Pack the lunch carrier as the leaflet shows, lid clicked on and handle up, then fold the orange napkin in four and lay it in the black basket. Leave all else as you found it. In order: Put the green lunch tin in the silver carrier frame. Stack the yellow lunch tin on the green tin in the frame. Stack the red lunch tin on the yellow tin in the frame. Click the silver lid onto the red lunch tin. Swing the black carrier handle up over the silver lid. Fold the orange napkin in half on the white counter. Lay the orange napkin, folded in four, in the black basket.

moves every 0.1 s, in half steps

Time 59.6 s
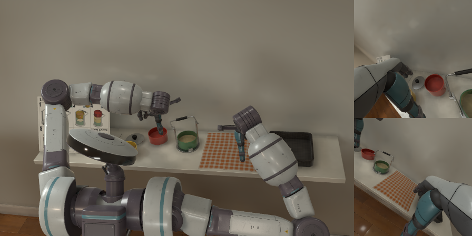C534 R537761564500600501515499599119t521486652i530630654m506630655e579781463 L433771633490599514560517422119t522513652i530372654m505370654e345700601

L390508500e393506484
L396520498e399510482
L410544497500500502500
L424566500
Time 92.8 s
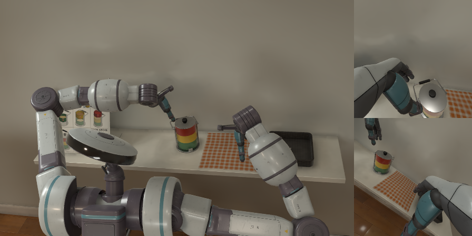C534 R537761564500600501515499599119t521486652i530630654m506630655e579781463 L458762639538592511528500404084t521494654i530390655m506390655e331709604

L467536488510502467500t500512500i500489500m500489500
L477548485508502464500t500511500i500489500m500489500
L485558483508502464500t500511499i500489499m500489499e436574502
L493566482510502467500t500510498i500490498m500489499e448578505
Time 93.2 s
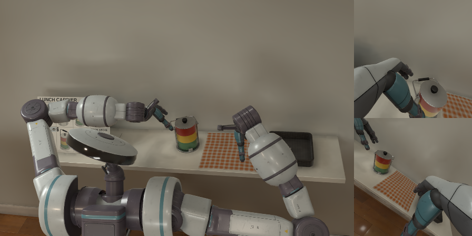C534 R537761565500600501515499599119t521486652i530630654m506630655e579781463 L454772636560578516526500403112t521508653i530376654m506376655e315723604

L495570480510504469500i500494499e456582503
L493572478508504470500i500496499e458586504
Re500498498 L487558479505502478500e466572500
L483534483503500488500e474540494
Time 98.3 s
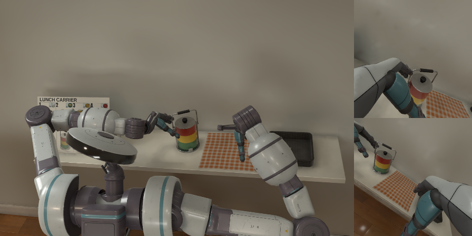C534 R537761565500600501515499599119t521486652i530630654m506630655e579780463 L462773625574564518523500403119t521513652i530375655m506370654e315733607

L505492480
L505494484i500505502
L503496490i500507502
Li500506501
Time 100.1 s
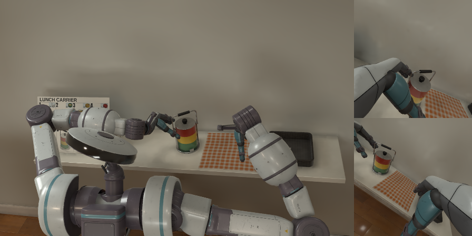C534 R537761565500600500515499599119t521486652i530630654m506630655e579780463 L463772622574564518523500403118t521513652i530380655m506370654e317733607

hold
L500500500i499499500
Li500493499
Li500492498
hold
Li500497499
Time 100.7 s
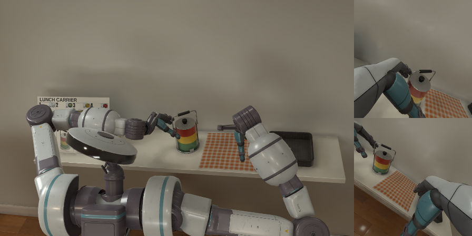C534 R537761565500600500515499599119t521486652i530630654m506630655e579780463 L463772622574564518523500403119t521513652i530371653m506370654e317733607

hold
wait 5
R505508514t500502501i500498501m500498500 L484488505
R512518531500502500500t500505501i500494501m500494500 L469474508e461484482
R517530549t500509501i500491501m500491500 L464450506500504506500e460460472
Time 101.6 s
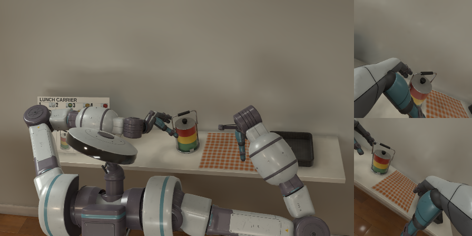C534 R538763568500600500516500599118t521489653i530627654m506628654e579779463 L460770623574564518523500403119t521513652i530371653m506370654e313731605

R522540563500504500500t500510501i500490500m500489500 L476434501501508514500t500493501i500506501m500502500e474442472
R528546572t500511500i500491500m500489500 L510428503501512522500t500489501i500510501m500506500e513428483
R532550578502504500500t500511500i500490500m500489500 L548434507500514530500t500487501i500512501m500509500
R533552580502504500500t500511500i500490500m500489500 L568444508500516534500t500488500i500511500m500511500
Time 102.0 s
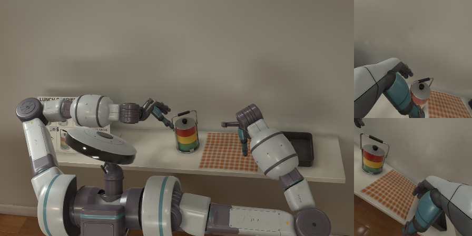C534 R543771582500600499518501598091t522502653i530614655m506614654e580772464 L460756623565575513515503401105t521503653i530380654m506376654e315717602

R533554580502504500500t500511500i500489500m500489500 L572452508500518536500t500489500i500510500m500511500
R529550580502504500500t500511500i500489500m500489500 L572464508500518534500t500489500i500510500m500511500
R527548580502504500500t500510500i500489500m500489500 L576478508500516534500t500489500i500511500m500511500e603480518
R528548578504504498500t500508500i500496500m500495500 L582496511500516534500t500488500i500511500m500511500
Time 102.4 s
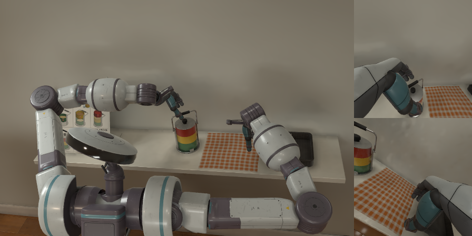C534 R550782599500600499521502598065t522515653i530600655m506601655e582759470 L475749625544589505501505400078t521490653i529393654m506389654e335707604

R530552576504504500500t500502500i500496500m500495500 L588510511500516534500t500495500i500511500m500511500
R528550568t500502500 L591516511500516532500t500497500i500505500m500511500
R523544557i500497500m500499500 L592520509502516532500t500498500i500504500m500505500e622486495
R516532543t500509499i500493499m500497499 L590528509502516532500t500497500m500504500e623490489
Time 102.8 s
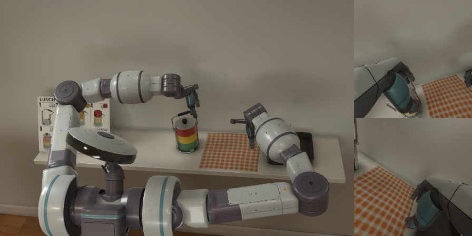C534 R556793614499600499523501597057t522519653i530596655m506596655e582746477 L493752627521598500488503401061t521483653i529403654m506402654e362705605

R510522527t500501500i500499500m500499500 L584538509502516530500t500501500i501500500m500500501e623500487
R505510514i500501500 L566560506501514524500t500496500i500503500m500502500e595512491
R502504504 L544578505501510518500t500499500i500501500m500501500
Rm500501500 L516584503501504510500t500497500i500502500
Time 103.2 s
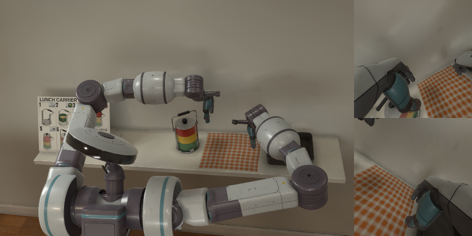C534 R557796618499600500523500597054t521521653i530595655m506595654e581742480 L507764628501600499477499403056t521480653i530405654m506403654e383707603

L498584502t500492500i500505500m500504500
L490582501502500498500t500499500i500499500m500501500e493532516
L488584501e491532516
L490582499e493536516
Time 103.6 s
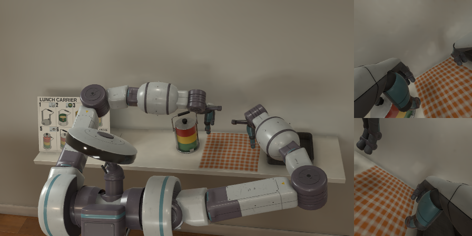C534 R557795618500600500523500597055t521520653i530596655m506596654e581743480 L505782629500600500477500403052t521478653i530406654m506405654e383714606

L492578498e497536514
L494562500e495526510
L494542500
L496520500
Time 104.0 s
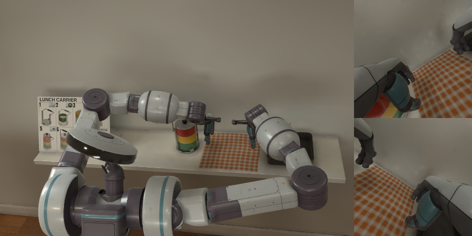C534 R557796618499600500523500597055t521520653i530596655m506596654e581743480 L504795628500600500477500403054t521479653i530404654m506405654e383720609

hold
hold
hold
hold
R500516502 L500516500
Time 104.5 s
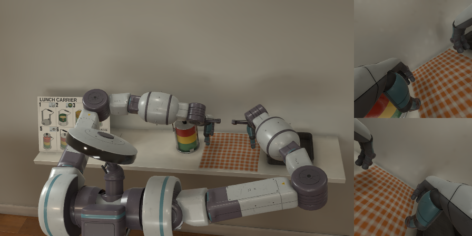C534 R557796618500600500523500597055t521520653i530596655m506596654e581743480 L504796628500600500477500403054t521479653i530404654m506405654e383721609

R500532502 L500532498
R500546502 L500548496
R500552500 L502550498e506520504
R502548500 L502548498
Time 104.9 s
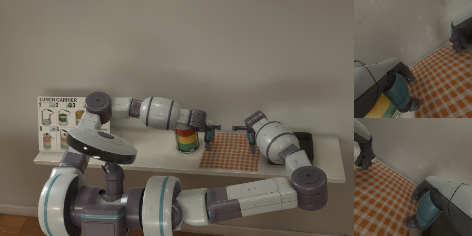C534 R557806618500600500523500597055t521520653i530596655m506596654e582744480 L504806628500600500477500403054t521479653i530404654m506405654e384725610

R500536500 L500536498502500500500
R500526500 L500526498
R500518500 L500520500
R500510500
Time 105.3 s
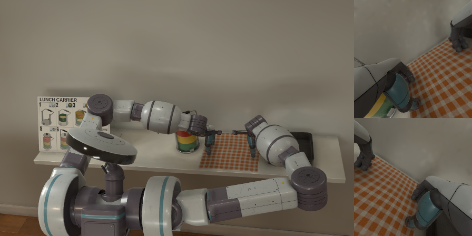C534 R557810618500600501523499597055t521520653i530595655m506596654e582745481 L504812627500600501477501403054t521479653i530404654m506405654e385729611

L500504500
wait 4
Rt500501500 L500502502
Rm500500501
Ri501501500 L500502502
hold
R500510500500500500500 Lt500501500
hold
Rt501501500i499500500 L502504502t500501501
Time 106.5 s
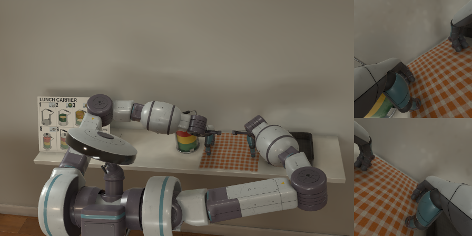C534 R557810618500600501523499597055t521520653i531596655m506595655e582745481 L504812627500600501477501403055t522480653i530404654m506405654e384729611

L502506502
L500508502
hold
hold
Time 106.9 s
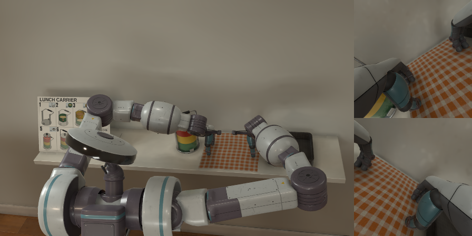C534 R557810618500600501523499597055t521520653i530596655m506596655e582745481 L504812628500600500477500403055t522480654i530404654m506405654e384729611

L502508500t499501500
hold
Rm500501500
L500510502500500500500
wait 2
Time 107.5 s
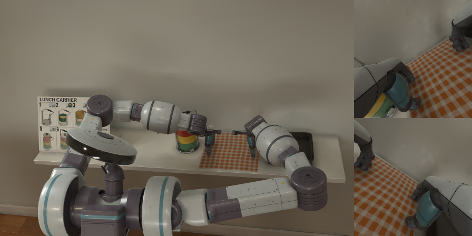C534 R557810618500600501523499597055t521520653i530596655m506596654e582745481 L504812628501600499477500403055t522480654i530404654m506405654e384730611

hold
Rt501504500i500497500m500497500 L502508500500500502500t500496500i500503500m500503500
Rt500505500i500495500m500495500 Lt500495500i500505500m500505500
Lt500495500
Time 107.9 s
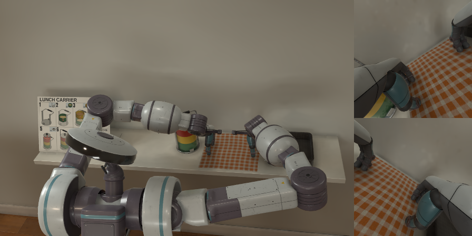C534 R557810618500600501523499597051t521521653i529593655m506593654e582745481 L504812628500600499477499403050t522477654i530406655m506408654e385730611

Ri500495500m500495500 L500510500t500495500i500505500m500505500
R502510500t501505500i500495500m500495500 Lt500495500i500505500m500505500
Ri500495500 Li500505500m500505500
Ri500495500m500495500 Lt500494499i500505500m500505500
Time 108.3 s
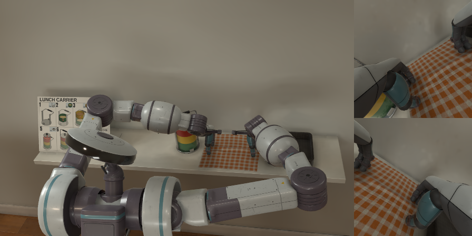C534 R557810618500600501523499597044t521523653i529588655m506588654e582745481 L504812627500600499477499403043t522475654i530410655m506413654e385730611

Rt500505500i500495500m500496500 Lt500494499i500505500m500505500
Rt500506500i500495500m500495500 Li500506500m500505500
Ri500495500m500495500 Lt500496500i500506500m500505500
Rt500507500i500495500m500496500 Li500506499m500505500
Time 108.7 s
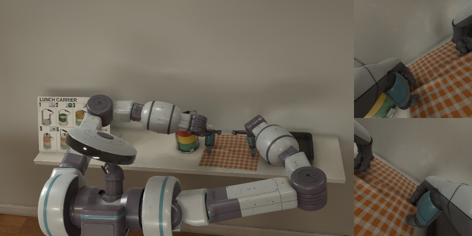C534 R557810618500600500523500597035t521526654i529582655m506581654e582745481 L504812628500600500477500403032t522469653i530412655m506420654e384730611

Rt501507500i500495500m500495500 Lt500497500i500507499m500505500
Rt501507499i500495500m500495500 Lt499496500i500507499m500505500
Rt501508499i500495500 Li500504500m500505500
Rt500508499i500495500m500495500 Lt500497500i500504500m500505500
